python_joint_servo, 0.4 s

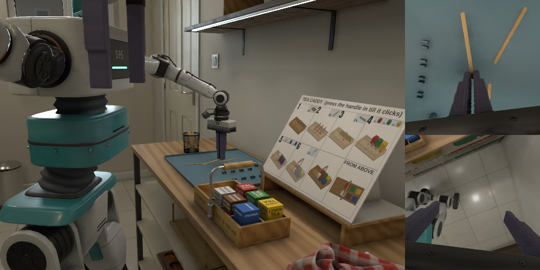R joints 164 74 -124 117 124 -115 45, 288 -359 417, 0 0 -100, 0 -100 0, 128. L joints 85 82 -110 88 90 -64 -123, 385 541 45, 1 1 -100, -78 63 0, 6. Torso joints 400. Base. Camera 454 -798 432, -11 97 -21, 99 11 1
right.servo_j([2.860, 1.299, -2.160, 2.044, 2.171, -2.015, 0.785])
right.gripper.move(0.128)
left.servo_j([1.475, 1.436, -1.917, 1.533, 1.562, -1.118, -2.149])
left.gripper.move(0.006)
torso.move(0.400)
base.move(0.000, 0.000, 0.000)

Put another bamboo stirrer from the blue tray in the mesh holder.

left.servo_j([1.571, 1.654, -1.798, 1.805, 1.326, -1.277, -1.908])
left.gripper.move(0.000)
